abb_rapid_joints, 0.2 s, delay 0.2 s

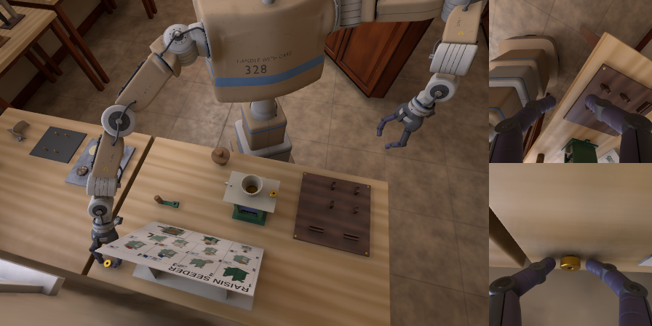R joints 68 57 -116 35 -13 8 32, 498 -720 6, 56 -32 -77, 49 87 0, 37, tips 0 -27 146, 0 27 146. L joints 121 48 -123 102 -65 25 -35, 395 308 177, 0 -23 -97, 100 1 -1, 36, tips 0 26 146, 0 -26 147. Torso joints 575. Base. Camera 740 -252 913, -47 9 -88, 26 96 -4
T_ROB_R: MoveAbsJ [68.5,56.5,-116.5,35.1,-13.1,8.0,32.4], vmax, fine, tool0;
T_ROB_R: g_MoveTo 37.1;
T_ROB_R: Set_thumb [0.0,-26.8,145.9];
T_ROB_R: Set_index [0.0,26.8,146.3];
T_ROB_L: MoveAbsJ [120.6,48.3,-123.4,102.4,-64.9,25.0,-34.9], vmax, fine, tool0;
T_ROB_L: g_MoveTo 35.5;
T_ROB_L: Set_thumb [0.0,26.4,145.7];
T_ROB_L: Set_index [0.0,-25.7,146.6];
Set_torso [575.0];
Set_base [0.0,0.0,0.0];

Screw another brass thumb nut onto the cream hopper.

T_ROB_R: MoveAbsJ [68.4,56.5,-116.5,35.1,-13.1,7.9,32.4], vmax, fine, tool0;
T_ROB_R: g_MoveTo 28.0;
T_ROB_R: Set_thumb [0.0,-21.8,145.9];
T_ROB_R: Set_index [0.0,22.8,146.3];
T_ROB_L: MoveAbsJ [120.5,48.3,-123.4,102.3,-64.8,25.0,-35.0], vmax, fine, tool0;
T_ROB_L: g_MoveTo 36.0;
T_ROB_L: Set_thumb [0.0,26.6,145.8];
T_ROB_L: Set_index [0.0,-26.1,146.6];
